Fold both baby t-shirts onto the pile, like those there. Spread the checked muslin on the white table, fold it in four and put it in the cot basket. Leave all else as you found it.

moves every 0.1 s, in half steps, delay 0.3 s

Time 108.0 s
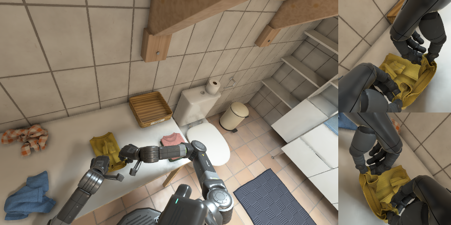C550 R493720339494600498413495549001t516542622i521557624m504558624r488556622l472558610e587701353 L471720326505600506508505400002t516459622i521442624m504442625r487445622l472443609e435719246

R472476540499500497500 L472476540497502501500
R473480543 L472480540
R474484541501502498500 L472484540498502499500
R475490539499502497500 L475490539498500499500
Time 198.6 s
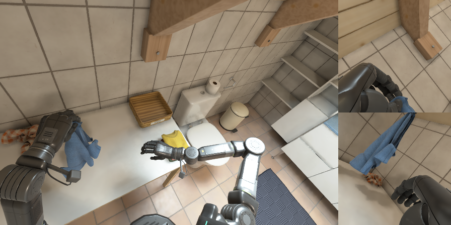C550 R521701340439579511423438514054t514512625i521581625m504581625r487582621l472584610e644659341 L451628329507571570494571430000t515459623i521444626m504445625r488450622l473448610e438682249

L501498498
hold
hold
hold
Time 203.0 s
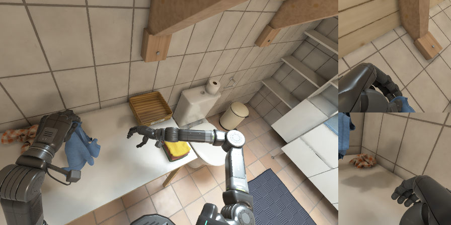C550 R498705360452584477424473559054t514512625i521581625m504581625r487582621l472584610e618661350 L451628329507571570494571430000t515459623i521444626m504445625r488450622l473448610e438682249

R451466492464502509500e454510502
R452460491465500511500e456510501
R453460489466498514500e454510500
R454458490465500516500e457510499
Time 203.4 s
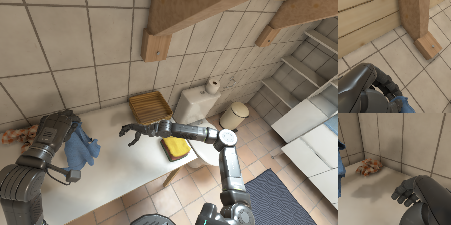C550 R487699359447573457426485565054t514512625i521581625m504581625r487582621l472584610e609663351 L451628329507571570494571430000t515459623i521444626m504445625r488450622l473448610e438682249

R457454493467500517500e460510498
R462454493470500515500e464510498
R466454494473498517500e467510497
R469456496475498518500e469510496
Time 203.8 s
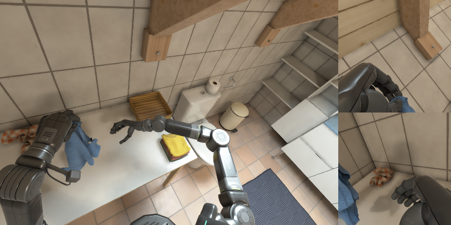C550 R478691356442557442426493567054t514512625i521581625m504581625r487582621l472584610e602664350 L451628329507571570494571430000t515459623i521444626m504445625r488450622l473448610e438682249

R473458497476500516500e474510495
R478462500479500513500e474508495
R482468501482500512500e478508495
R487470501486500512500e482506497
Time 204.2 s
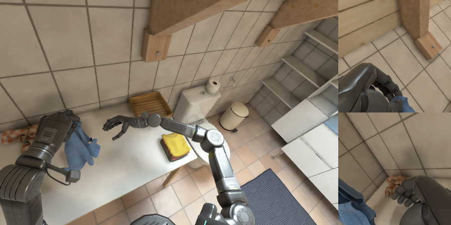C550 R471682355437538432426498567054t514512625i521581625m504581625r487582621l472584610e595666350 L451628329507571570494571430000t515459623i521444626m504445625r488450622l473448610e438682249

R491478501490502509500e486506498
R495482502493502506500e490504498
R498488499494500504500e492504499
hold
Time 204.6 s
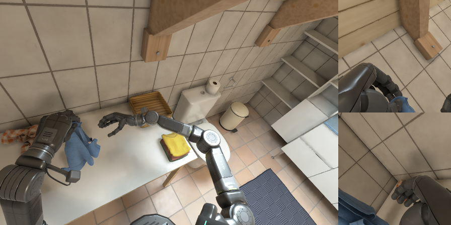C550 R466675355435525428426500567054t514512625i521581625m504581625r487582621l472584610e591667349 L451628329507571570494571430000t515459623i521444626m504445625r488450622l473448610e438682249

hold
hold
R503498499
hold
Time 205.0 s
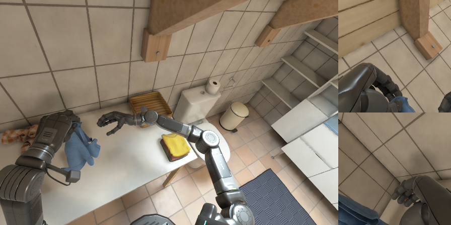C550 R466673355434521427426500567054t514512625i521581625m504581625r487582621l472584610e590667349 L451628329507571570494571430000t515459623i521444626m504445625r488450622l473448610e438682249

hold
R504496500
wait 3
R501498498t501503500i500499500m500499500r500499500l500499500
R499498497t501507499i500496500m500498500r500496500l500496500
R495496496t500501500i500499500m500499500
R495496496t500504500i500497500m500498500r500495500l500495500e488512497
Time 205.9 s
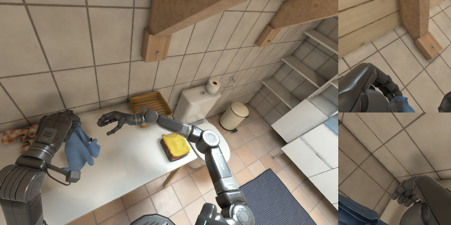C550 R466673356434521428426500567054t514512625i521581625m504581625r487582621l472584610e590667349 L451628329507571570494571430000t515459623i521444626m504445625r488450622l473448610e438682249

R493496495t500501500m500498500r500498500l500499500e488514497
R493498495i500499500m500499500r500496500l500496500e488512497
R492498492t500506499i500497500m500498500r500496500l500496500e488508497
R490496492t500504500i500496500m500495500r500496500e484508496
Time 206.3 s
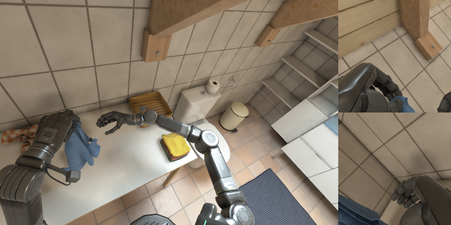C550 R464673355434521428426500567048t515516625i521578625m504580625r488577621l472579610e588669348 L451628329507571570494571430000t515459623i521444626m504445625r488450622l473448610e438682249

R490496492t500504500i500495500r500495500l500496500e484508496
R490496492t500503500i500496500m500493500r500495500l500496500e484508496
R489498491t500503500i500496500m500495500r500495500l500496500e484508496
R487498490t500503500i500496500m500495500l500496500e485508494
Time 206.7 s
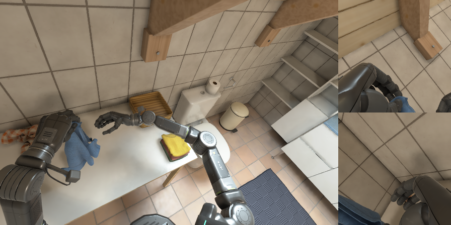C550 R462673354434521427426500567040t515521624i521576625m504577625r488574621l472575610e586670348 L451628329507571570494571430000t515459623i521444626m504445625r488450622l473448610e438682249

R489500491t500503500i500496500m500495500r500498500e484508496
R489498489t500499500i500501500m500499500e485508494
R488500486t500504499i500498499m500499499
R489498485t500501500i500498500m500499500
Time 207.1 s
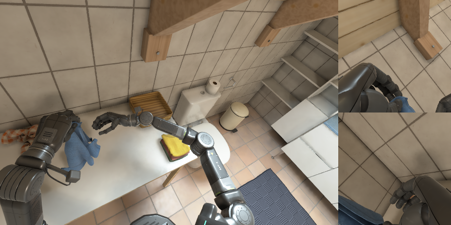C550 R459673352434521428426500567030t515524624i521570625m504569625r488568621l472570610e583672347 L451628329507571570494571430000t515459623i521444626m504445625r488450622l473448610e438682249

R489502485t500502500i500499500
R489502485t500505499i500498500m500498500
R490502483t500511498i500495499m500496499
R494502484t500499500i500501500m500499500
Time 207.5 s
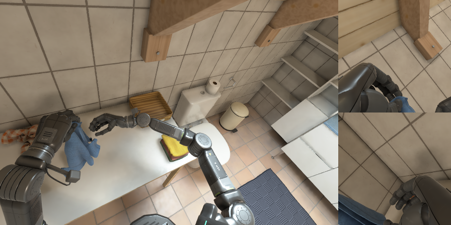C550 R456673350434521427426500567026t516527624i521568625m504567625r488567621l472569610e581672346 L451628329507571571494571430000t515459623i521444626m504445625r488450622l473448610e438682249

R494502484t500501500i500499500m500499500
R493502486t499494502i500502501m500502501
R495502487
R496500488
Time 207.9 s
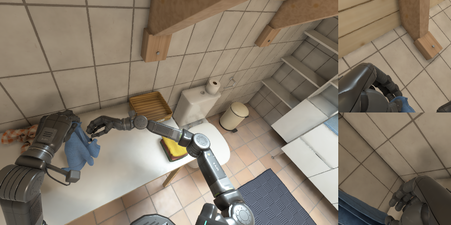C550 R454674347434521427426500567016t516533623i521565624m504564625r488567621l472569610e579672345 L451628329507571570494571430000t515459623i521444626m504445625r488450622l473448610e438682249

R499500493t500499500
hold
hold
hold
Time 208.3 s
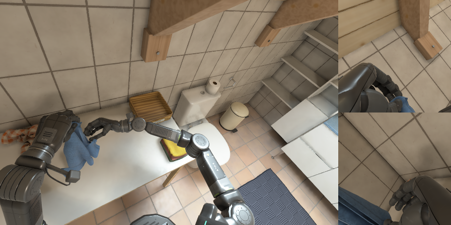C550 R452675344434521428426500567024t515527625i521567625m504566626r488567621l472569610e578673345 L451628329507571570494571430000t515459623i521444626m504445625r488450622l473448610e438682249

hold
R503496497
hold
hold
